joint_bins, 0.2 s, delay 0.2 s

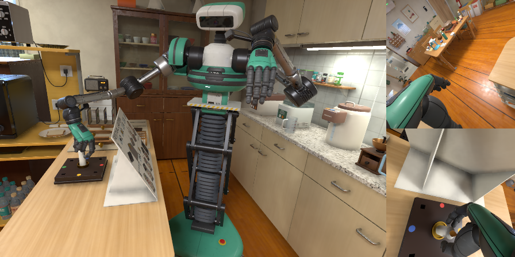R joints 33 44 -10 52 60 -92 -111, 445 -508 941, 4 -31 -95, 0 95 -31, 36, tips 15 21 124, 24 72 125, 6 73 126, -10 41 60, -22 40 55. L joints 62 33 -35 103 41 -103 37, 535 167 1268, 0 0 -100, -100 0 0, 96, tips 15 12 123, 21 -106 124, 4 -106 125, -13 -107 122, -28 -104 102. Torso joints 435. Base. Camera 1182 142 1367, -93 -20 -32, -23 97 6

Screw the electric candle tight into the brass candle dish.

134 129 114 125 124 119 75 96 128 128 128 128 128 128 128 128 128 128 128 129 128 128 129 128 128 128 128 128 128 128 255 128 128 128 128 128 128 128 128 128 128 128 128 128 128 128 128 128 128 128
